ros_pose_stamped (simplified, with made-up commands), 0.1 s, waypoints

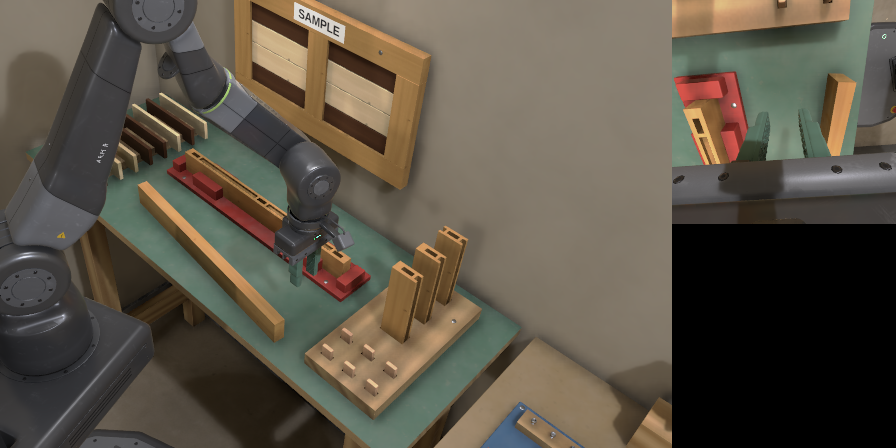R 363 -316 101, 0 1 -100, -95 33 0, 30. Base. Camera -413 -644 973, 70 25 -66, 40 -91 8
pose: {position: {x: 0.3631, y: -0.3160, z: 0.1010}, orientation: {x: -0.580, y: 0.814, z: 0.001, w: 0.003}}
gripper: {position: 0.0299}
base: {forward: 0.0000, left: 0.0000, turn_left: 0.000}

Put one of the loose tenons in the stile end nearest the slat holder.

pose: {position: {x: 0.2906, y: -0.3880, z: 0.0946}, orientation: {x: -0.583, y: 0.813, z: 0.002, w: 0.000}}
base: {forward: 0.0002, left: 0.0003, turn_left: 0.000}
